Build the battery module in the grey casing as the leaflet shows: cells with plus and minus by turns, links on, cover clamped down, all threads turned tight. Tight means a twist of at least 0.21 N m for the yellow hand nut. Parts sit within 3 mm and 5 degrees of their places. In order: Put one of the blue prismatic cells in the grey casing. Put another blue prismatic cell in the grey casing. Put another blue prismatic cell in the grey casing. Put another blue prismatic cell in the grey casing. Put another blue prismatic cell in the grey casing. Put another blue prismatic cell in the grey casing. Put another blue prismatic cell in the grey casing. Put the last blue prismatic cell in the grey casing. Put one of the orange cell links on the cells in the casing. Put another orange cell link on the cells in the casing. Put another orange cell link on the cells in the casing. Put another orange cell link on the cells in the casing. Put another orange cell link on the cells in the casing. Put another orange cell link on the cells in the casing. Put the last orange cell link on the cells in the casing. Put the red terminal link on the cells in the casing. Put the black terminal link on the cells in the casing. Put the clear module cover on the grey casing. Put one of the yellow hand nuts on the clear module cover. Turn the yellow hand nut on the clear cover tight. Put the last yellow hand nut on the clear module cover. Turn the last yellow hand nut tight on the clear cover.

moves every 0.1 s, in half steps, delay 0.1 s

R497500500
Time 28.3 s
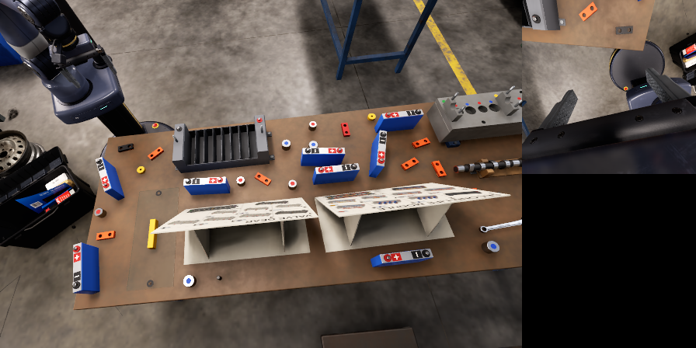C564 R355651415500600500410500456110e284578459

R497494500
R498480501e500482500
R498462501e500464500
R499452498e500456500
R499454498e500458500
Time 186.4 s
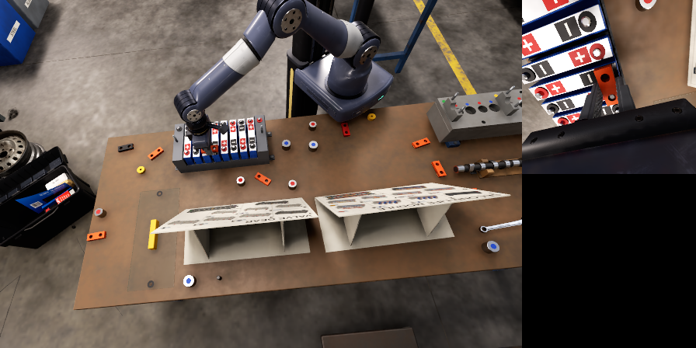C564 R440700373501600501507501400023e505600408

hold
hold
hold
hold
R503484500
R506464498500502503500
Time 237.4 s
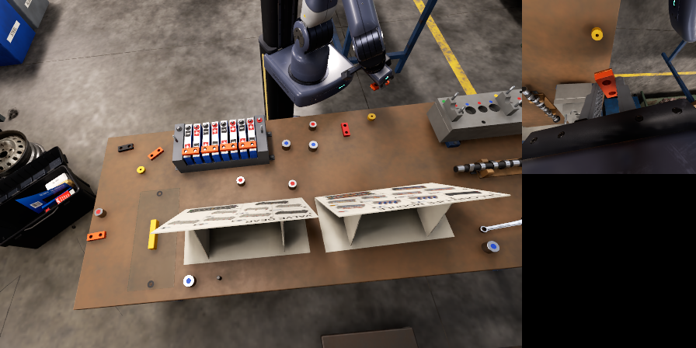C564 R586678419545587521457500590023e534564456

B481437470
B480435469
B479432468
B479433469
B479431468
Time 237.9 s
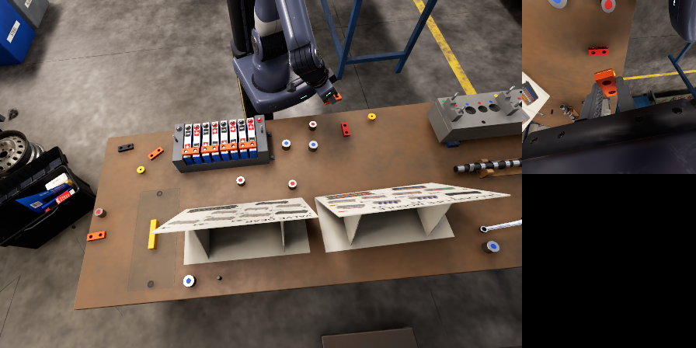C564 R548678406547587517466500594023e496564448

B479433469
B479432468
B480435469
B480436470
B481439472
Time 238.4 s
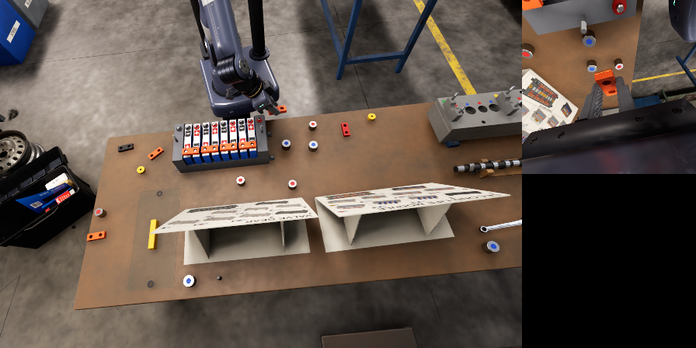C564 R496678397549587510479500598023e454564445

B483444474
B484446474
B485451477
B486455479
B488460481
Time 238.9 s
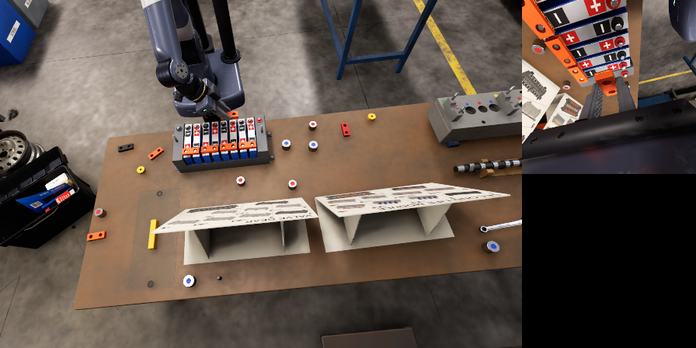C564 R460678394549587505489500599023e420564447

B490467484
B492472487
B494478490
B496485493
B497491496
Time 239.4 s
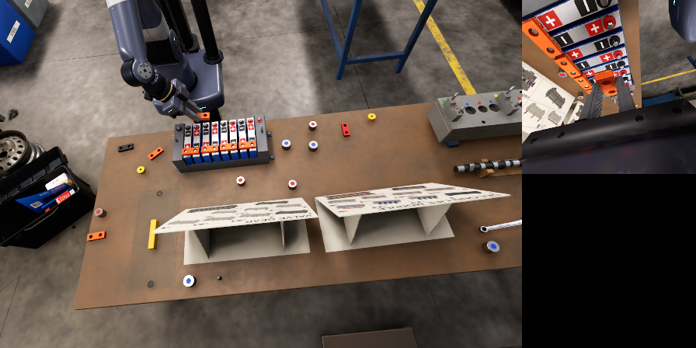C564 R434678394550587502495500600023e400564449

hold
hold
hold
hold
hold
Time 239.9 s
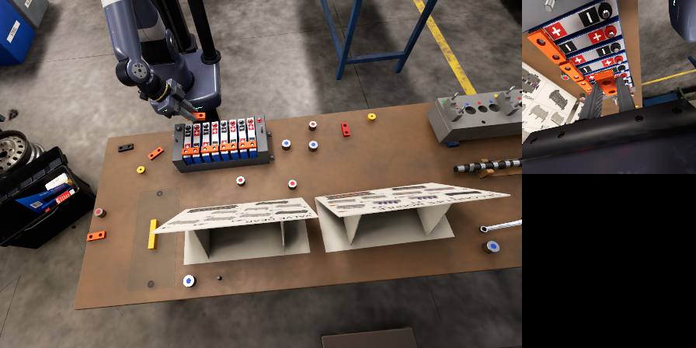C564 R431678395550587502496500600023e398564450

R498514507
R495532514500498500500
R493548518500496500500
R491560522
R493552520500498500500
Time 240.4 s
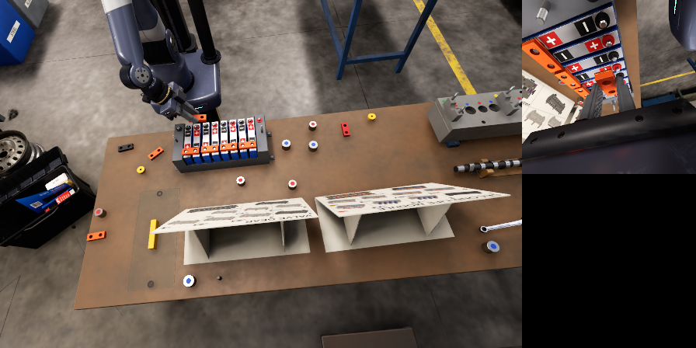C564 R431685397550587503494500600023e398564444

R493538518500498500500
R495520509500498500500
hold
hold
R500498500
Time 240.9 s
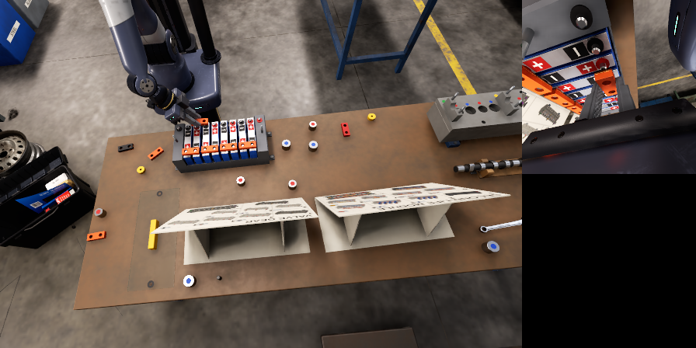C564 R429694401550587504493500600023e398566435

hold
R500504500
R499508498502498499500
R497510500
R497510500
R498510501
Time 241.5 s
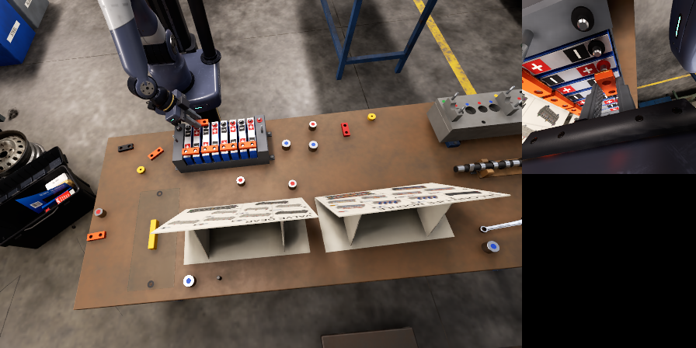C564 R429695400550586505492499600023e398567432

R500510500
R500510500
R500508500
hold
R498502501
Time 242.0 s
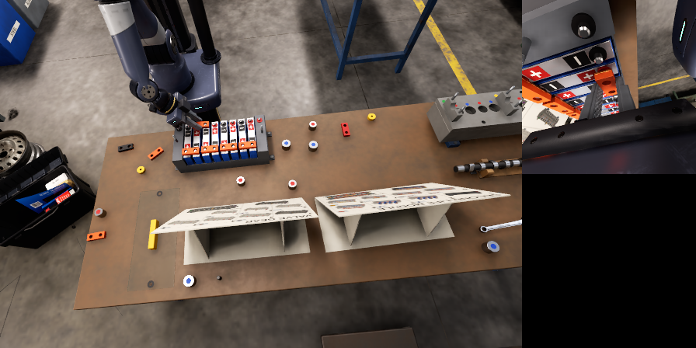C564 R429698400550587505492499600023e398568428

hold
hold
R500500500500500500500
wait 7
R500500500500500500519
hold
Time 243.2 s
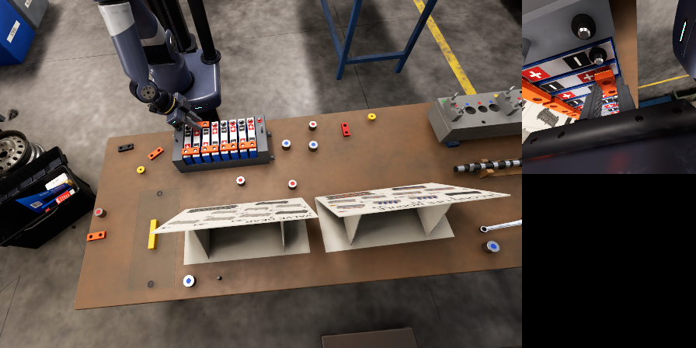C564 R429698400550586505492499600023e398568427

hold
hold
hold
hold
R496484498
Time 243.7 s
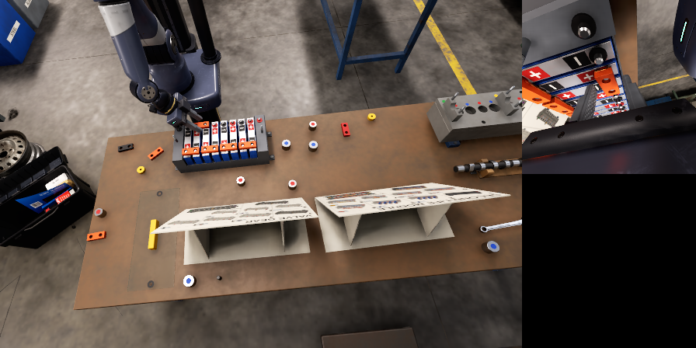C564 R429698400550586505492499600042e398568427

R490468490500500503500
R475456471499498506500
R464452450499498506500
R450454432499498508500
R445462426497498510500
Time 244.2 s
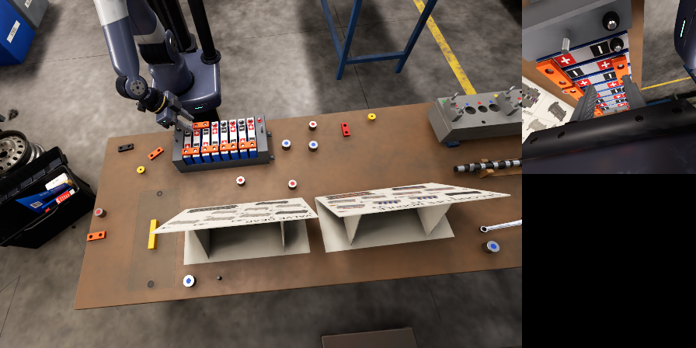C564 R423688392547588505491500600042e397566436

R442470421497498510500
R438478419499500511500
R432488418499500511500
R432498421499498511500
R429508424497498512500
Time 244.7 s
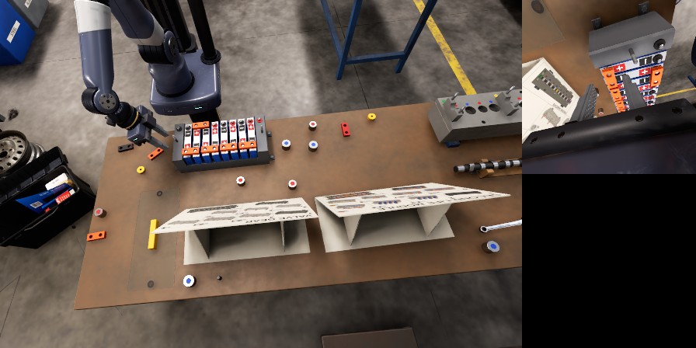C564 R406682370538592504490500599042e393568429

R428516426497498512500
R426524431497498512500
R425528432497498512500
R428530432497498512500
R426532433497498512500
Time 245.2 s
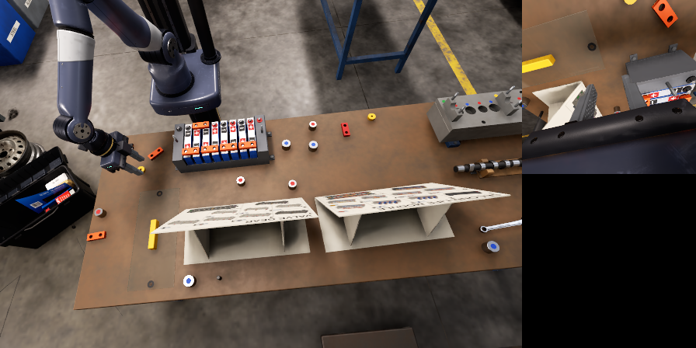C564 R386688350528596503487501599042e386575413

R426532433497498512500
R426532433498498514500
R426532433498498514500
R426532433497498512500
R426532433497498512500
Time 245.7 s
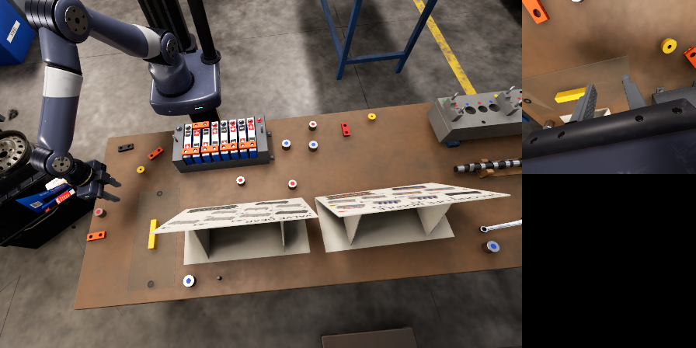C564 R366697331516599502485500599042e378588397

R427532435497498512500
R429532434497498512500
R429532434497498512500
R432536438497498512500
R439538446499498511500
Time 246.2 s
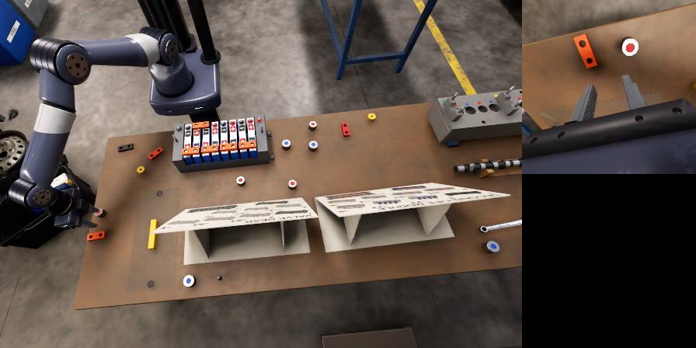C564 R347705314506600501483500599042e370606384

R460536465499498508500
R481530482
R492516493
hold
hold
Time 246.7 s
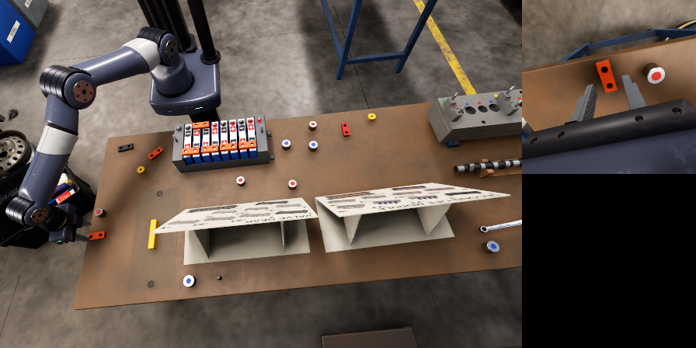C564 R337714305500600501482500598042e366621377

hold
hold
hold
R502498503
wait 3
R503512500498502501500
R506526498
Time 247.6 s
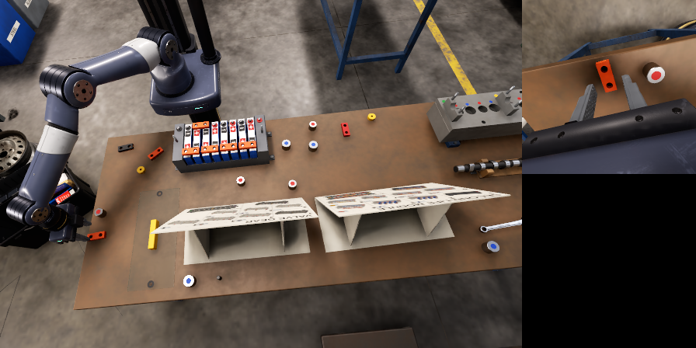C564 R338714305500600500482500598042e366621377

R508538497500502500500
R503542498
R502538499
R501524502
R501512502
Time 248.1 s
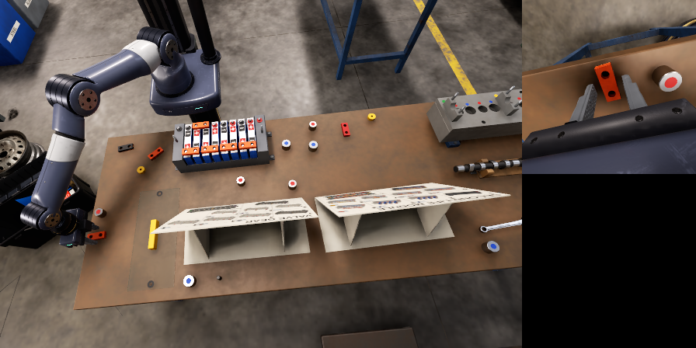C564 R339724304500600500483500599042e366627375

hold
hold
hold
R500498503500500500460
R500498503500500500460
R501498502500500500460
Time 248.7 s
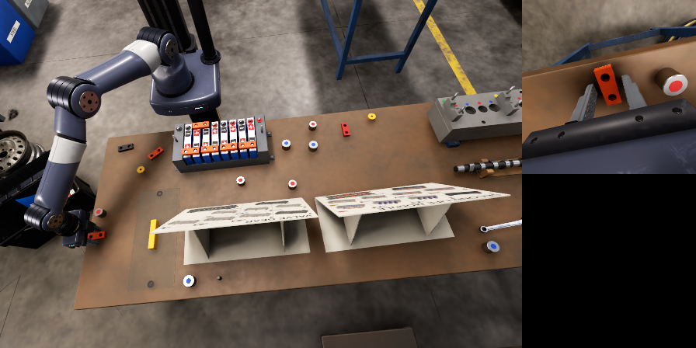C564 R339726304500600500483500599042e366628375

R501498502500500500467
hold
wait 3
R502480503
R505460506
R518438517
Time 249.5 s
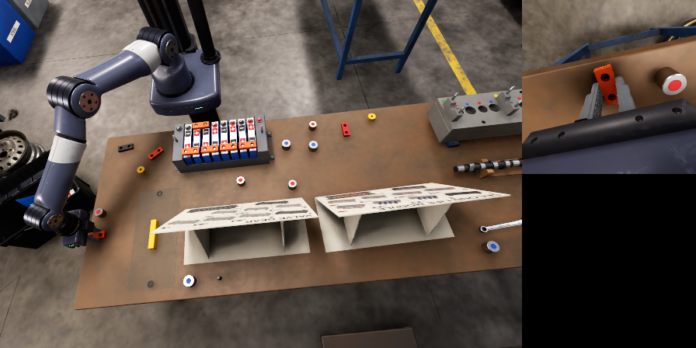C564 R339725304500600500483500599023e366627375

R535428529500502500500
R554426544
R567440557500502500500
R577452564
R580462565502502499500
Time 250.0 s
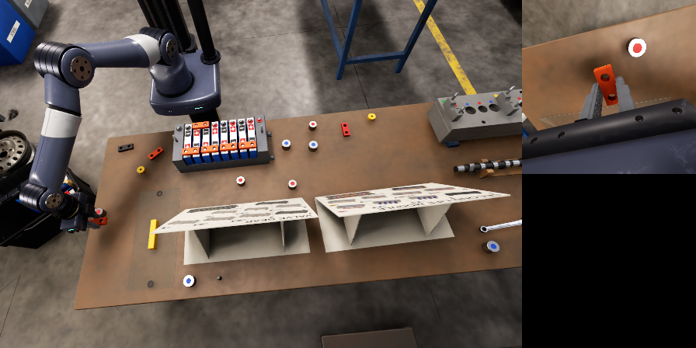C564 R350707313499600499484501599023e373605383

R581466566
R582466568500502500500
R581466566500502500500
R582468568502502499500
R581468569
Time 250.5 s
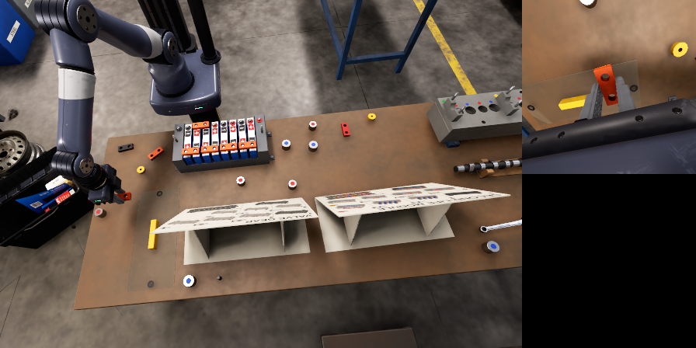C564 R373698331499600499486501599023e386586397

R581468569502502499500
R581466566
R581468566500502500500
R581468566
R581468566500502497500
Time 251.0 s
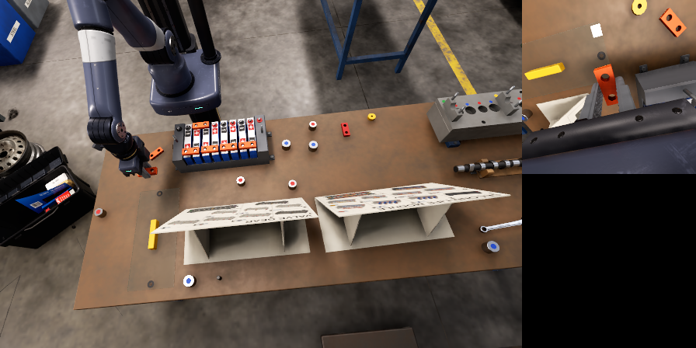C564 R395689350499600499488500599023e397574414

R580472567
R578478569502502499500
R580484575
R579492576502502499500
R576502575
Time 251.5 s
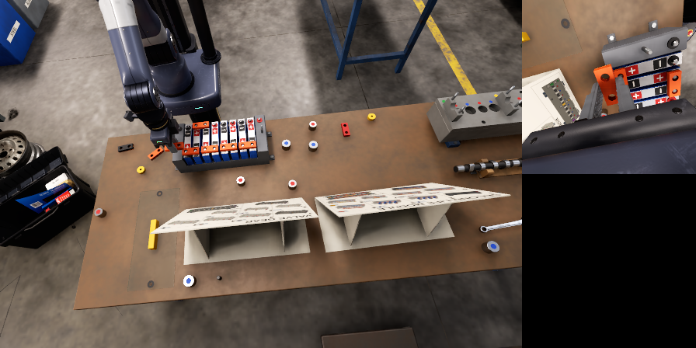C564 R418682369499600500489500599023e403567431

R574510577500502500500
R571518579
R569526580500502497500
R563532575
R557536567502502499500
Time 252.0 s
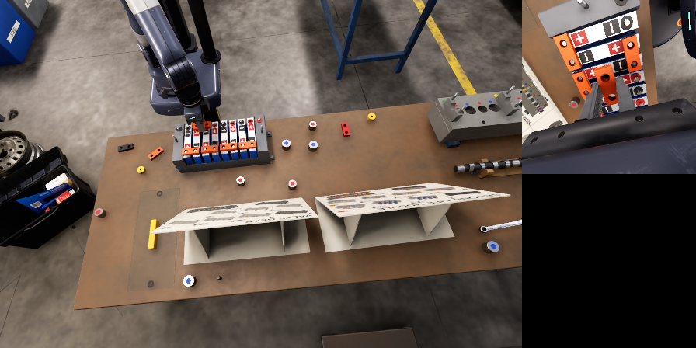C564 R438686391499600499491501600023e407565440

R541536547
R522532526
R510520510
hold
hold
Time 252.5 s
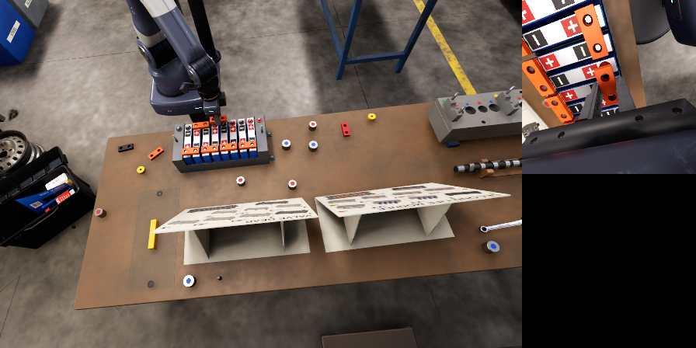C564 R447695402499600500492500600023e414567438

hold
hold
R497500500
R496500498
R496500498
R497500500
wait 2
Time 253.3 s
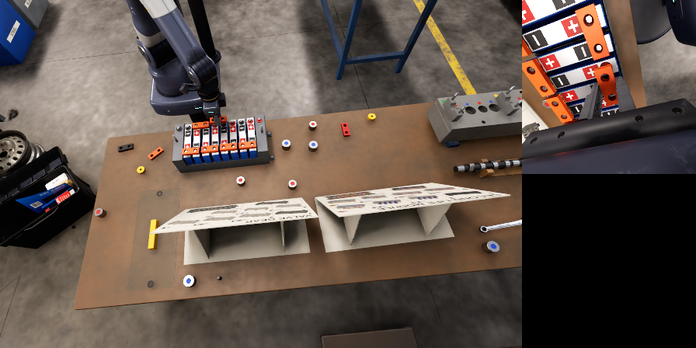C564 R447695402500600500492500600023e414567438

R497502500
R496504501
R494506502
R496508501500498500500
R497510500
R498508501
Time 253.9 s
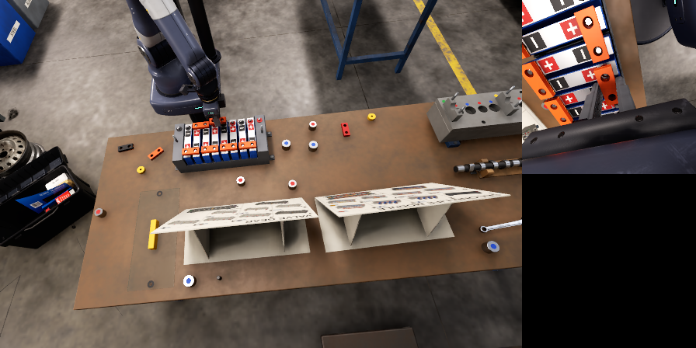C564 R446696402500600500492500600023e415567437

R498508501
R498508501
R497508500
R497508500
R500506500
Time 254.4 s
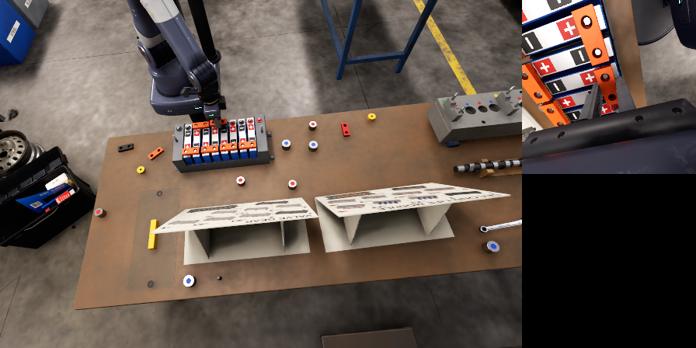C564 R446699402499600500491500600023e416568435

hold
R498500501
R497500500
hold
R497500500500500500519
hold
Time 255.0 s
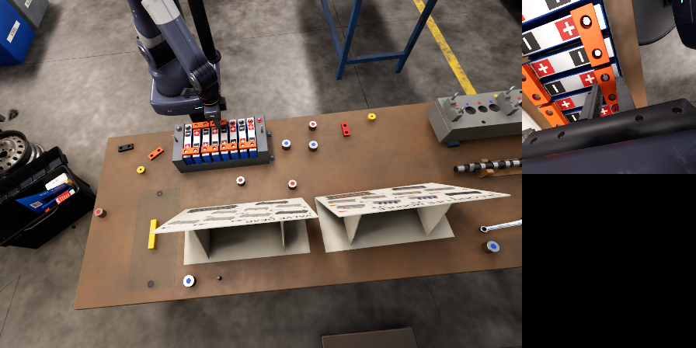C564 R446700402499600500491500600025e417568434

hold
hold
hold
hold
R498482501
R494464499
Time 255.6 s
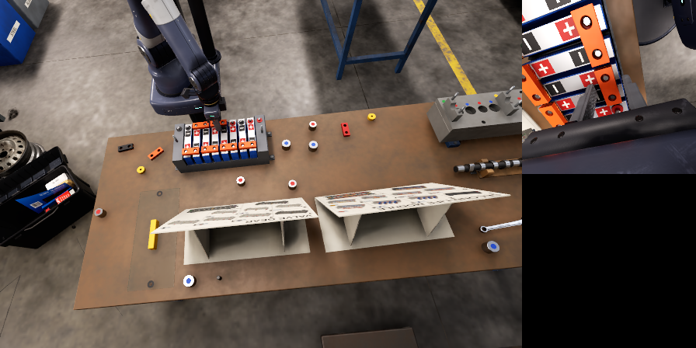C564 R446700402499600500491500600042e417568434

R476446495500496500500
R454436493500492500500
R430442488500488500500
R413456486500484500500
R404472483500482500500
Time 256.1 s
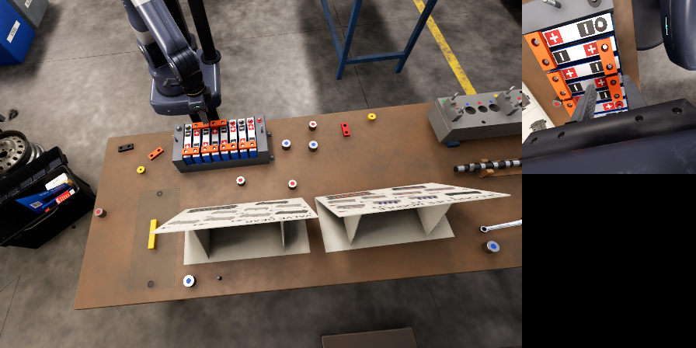C564 R437686400500600500486500599042e404564446

R400484481500480500500
R397488481500480503500
R400488481500482503500
R404490483500482503500
R411492483500484503500
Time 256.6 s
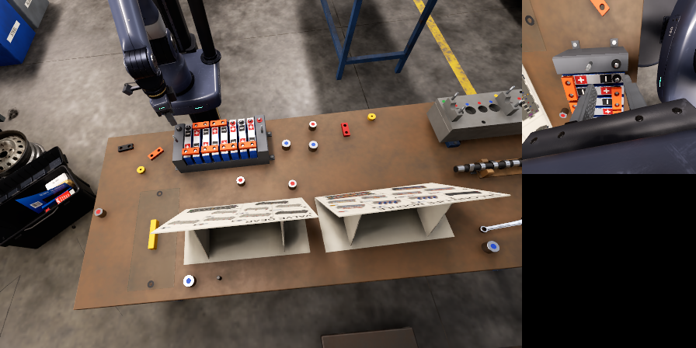C564 R408680394500600500467500594042e397563455

R432494487501488502500
R453496491500490500500
R475498494
hold
hold
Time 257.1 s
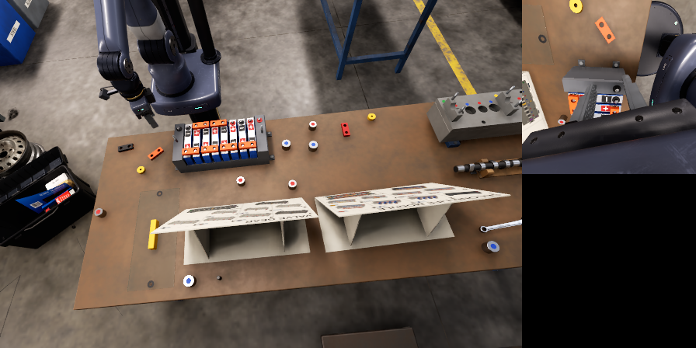C564 R394679392501600500458501591042e397563455

hold
hold
B500501500
B500509499
B499523498
B498538497
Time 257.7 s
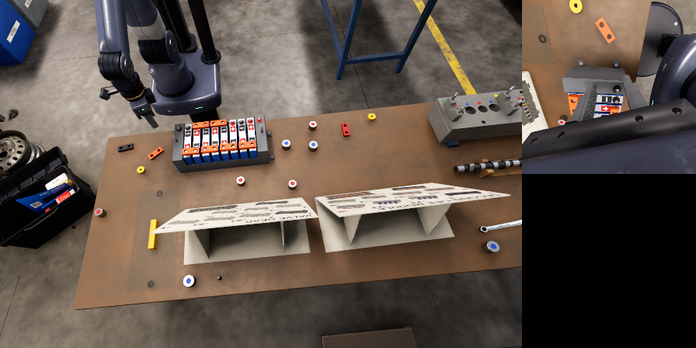C564 R395679392500600500459500591042e398563455

B498549496
B498553496
B498552496
B498545496
B499534497
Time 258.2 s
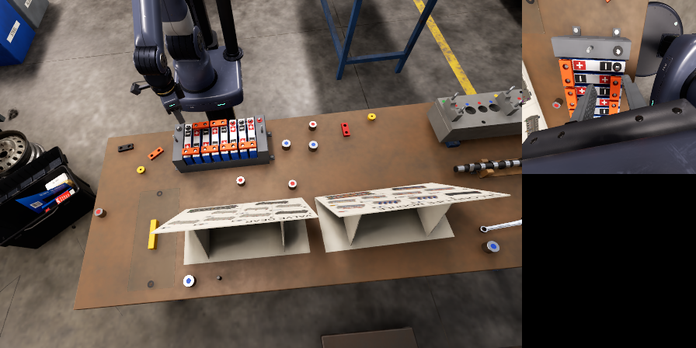C564 R420679395500600500460500592042e423563458

B500518498
hold
hold
hold
hold
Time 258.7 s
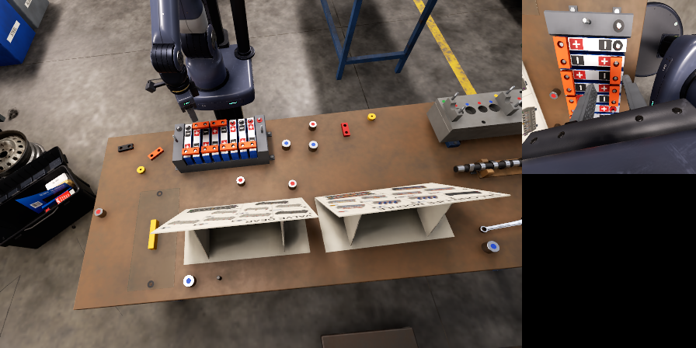C564 R428679396500600500461500592042e433563459

hold
hold
hold
R483502498500498500500
R462504494500494500500
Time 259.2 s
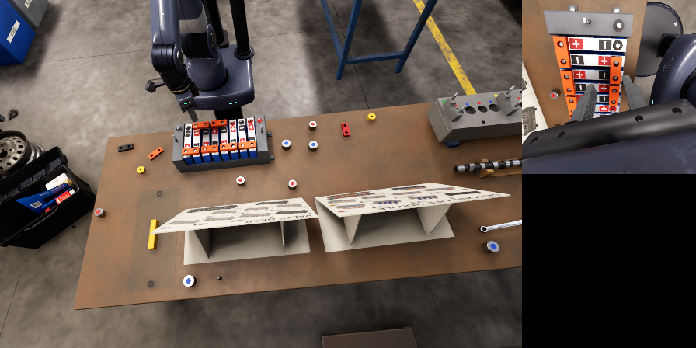C564 R428679396500600500460500592042e433563459

R440508488500488500500
R422512487500484500500
R409514484500484500500
R401516483501482502500
R401516483501482502500
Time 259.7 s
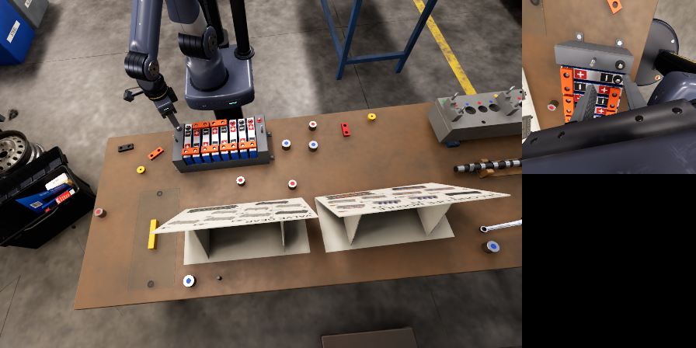C564 R411682393501600500451501587042e430564451

R402520484500482503500
R407532484500482503500
R415548485501484502500
R429566486500486500500
R447580490498490501500
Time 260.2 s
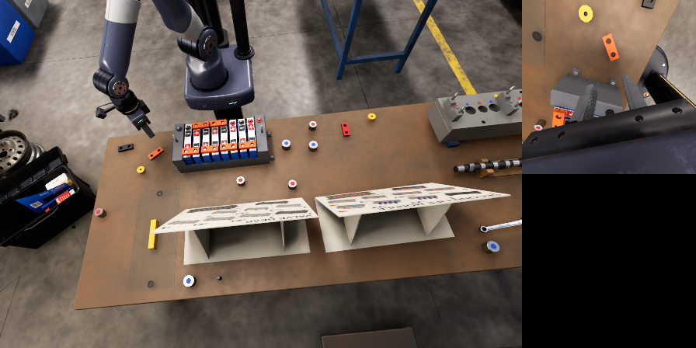C564 R384692388501600500436500577042e417568436

R468586494500494503500
R485584497
R494568499
R498544501
R501520502
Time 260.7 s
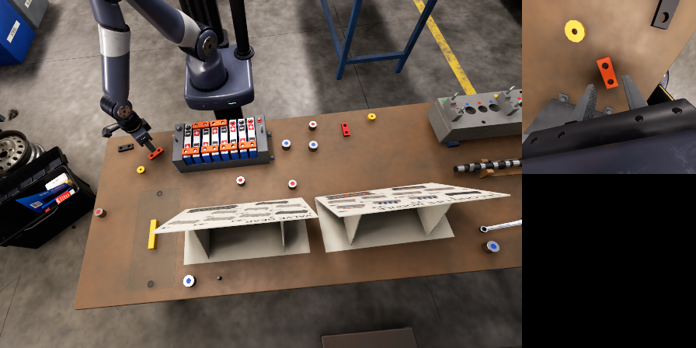C564 R377713387500600500433500574042e402579420

hold
hold
hold
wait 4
R503512500500498500500
R502528499
